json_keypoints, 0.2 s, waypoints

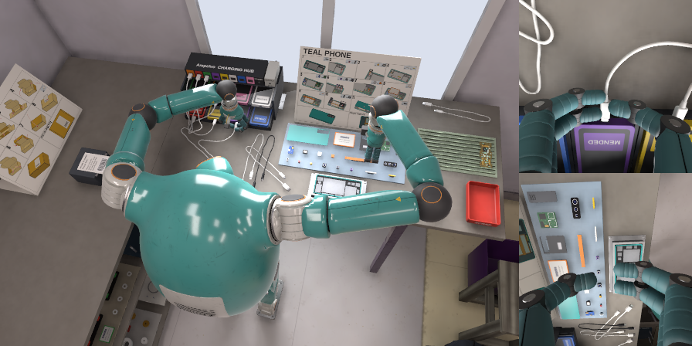R 359 -428 194, -1 0 -100, -100 -1 1, 18, tips 0 -18 129, 12 17 130, -12 17 131. L 489 87 26, 0 1 -100, 3 100 1, 4, tips 0 12 129, 12 -8 131, -12 -11 131. Base. Camera -354 -322 1348, 44 18 -88, 21 -97 -9
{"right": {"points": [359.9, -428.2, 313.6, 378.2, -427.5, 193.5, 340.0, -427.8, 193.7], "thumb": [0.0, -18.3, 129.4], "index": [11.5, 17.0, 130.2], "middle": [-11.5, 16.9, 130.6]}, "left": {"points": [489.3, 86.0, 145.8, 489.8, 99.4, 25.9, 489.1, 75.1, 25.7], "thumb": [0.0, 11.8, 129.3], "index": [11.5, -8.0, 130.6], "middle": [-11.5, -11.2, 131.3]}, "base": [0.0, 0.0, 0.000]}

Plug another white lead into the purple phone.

{"right": {"points": [360.5, -428.3, 313.4, 378.9, -427.5, 193.3, 340.5, -427.8, 193.5], "thumb": [0.0, -18.7, 129.4], "index": [11.5, 16.9, 130.3], "middle": [-11.5, 16.8, 130.6]}, "left": {"points": [496.8, 86.8, 146.9, 497.9, 98.0, 27.0, 497.3, 78.0, 26.8], "thumb": [0.0, -1.2, 121.1], "index": [11.5, 2.0, 124.4], "middle": [-11.5, 1.6, 124.8]}, "base": [0.1, 0.0, 0.000]}
